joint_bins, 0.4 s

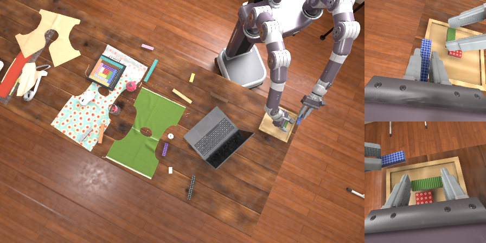R joints 11 59 13 67 -102 -39 -120, 671 -168 916, 52 53 -67, 71 -70 -1, 60. L joints -17 46 30 66 124 22 39, 647 -65 934, 61 -51 -61, -65 -76 0, 20. Torso joints 728. Base. Camera 629 -826 2226, -14 4 -99, 32 95 -1

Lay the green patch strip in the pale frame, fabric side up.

125 141 130 118 136 131 122 136 128 128 128 128 128 128 128 0 128 128 128 128
